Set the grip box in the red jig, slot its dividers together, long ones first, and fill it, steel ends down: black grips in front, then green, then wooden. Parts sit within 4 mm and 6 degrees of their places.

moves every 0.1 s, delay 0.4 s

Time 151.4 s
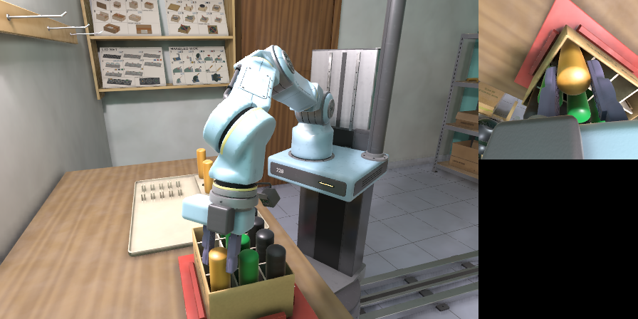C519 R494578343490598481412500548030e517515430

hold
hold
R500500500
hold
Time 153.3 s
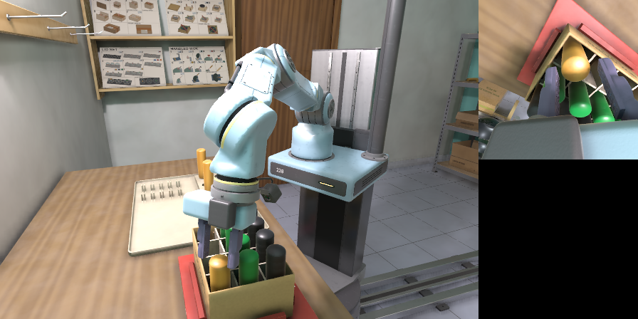C519 R495571343490598480412501548041e518511432

R495497548502500499500
R494498549502500499500e487472538
R494500550502500498500e488474539
R493501552502500498500e492475537
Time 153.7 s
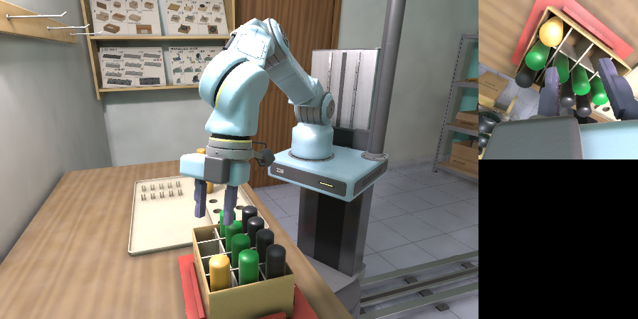C519 R493563355491598482412501548041e514498442

R494501551502500499500e496477536
R494502551502500499500
R494502551502500499500
R494502552502500499500
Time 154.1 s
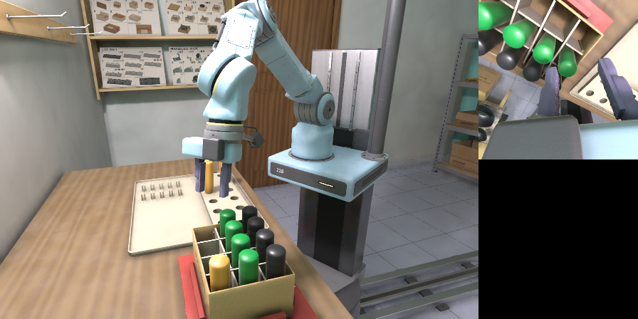C519 R490563377492598484412501548041e509484459

R494501552502500499500
R493501552502500498500
R493502552502499498500
R494503551502500499500
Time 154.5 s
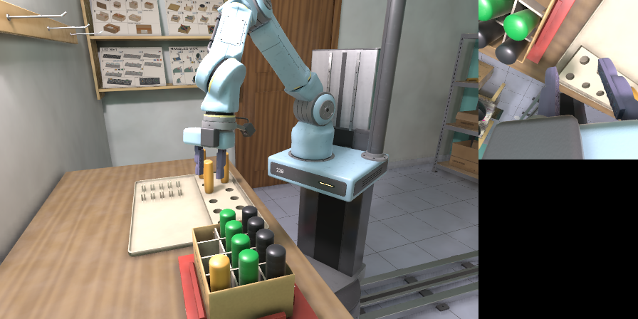C519 R487564399493599487412500548041e508475474

R494503552503500499500
R494504552e504491531
R494506552502500499500
R494509550502500499500
